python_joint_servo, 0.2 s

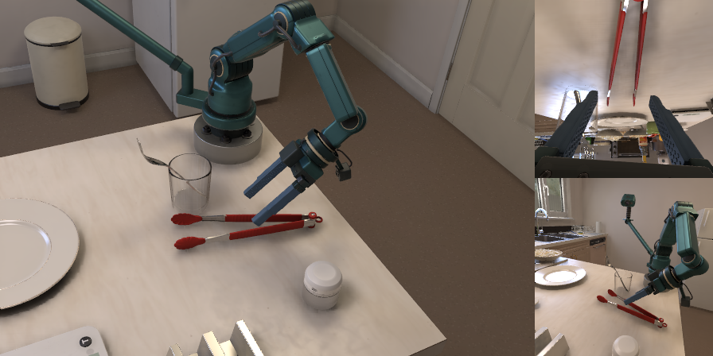R joints -57 40 92 138 -73 -38, 233 137 63, 40 -58 -72, 87 49 9, 71. Camera 1050 360 823, -75 -19 -63, -30 95 8
arm.servo_j([-0.993, 0.704, 1.611, 2.401, -1.279, -0.661])
arm.gripper.move(0.071)

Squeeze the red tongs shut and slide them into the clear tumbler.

arm.servo_j([-0.988, 0.714, 1.618, 2.395, -1.261, -0.653])
